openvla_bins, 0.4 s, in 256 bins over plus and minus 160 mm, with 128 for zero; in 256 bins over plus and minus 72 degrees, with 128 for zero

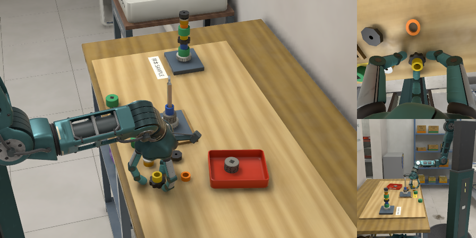R -51 142 1331, -1 79 62, -39 57 -73, 49, tips 0 -33 153, 29 17 152, -28 16 152. Base. Camera 962, 0 -79 -62

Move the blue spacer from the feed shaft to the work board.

128 103 108 128 128 128 67 128 133 128 126 126 128 131 126 128 128 128 128
